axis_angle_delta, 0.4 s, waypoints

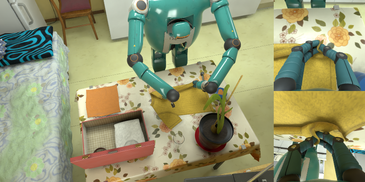R 411 -144 47, -59 5 -81, 12 -98 -15, 0, tips 0 -13 144, 12 -1 145, -12 0 145. L 371 85 36, -67 4 -74, 6 100 0, 0, tips 0 7 145, 12 -8 147, -12 -6 146. Base. Camera 1165 -416 1290, -55 6 -84, 18 98 -5

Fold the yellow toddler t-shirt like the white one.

right position: 0.0 0.0 -0.8; rotation: 0.00 0.83 0.55 1.8; thumb: 0.0 2.7 -1.6; index: 0.0 -2.0 -1.2; middle: 0.0 -1.9 -1.2
left position: 0.0 0.1 -0.3; rotation: 0.01 0.98 -0.20 1.8; thumb: 0.0 -2.9 -1.9; index: 0.0 2.6 -1.4; middle: 0.0 2.3 -1.3
base: 0.0 0.0 0.0
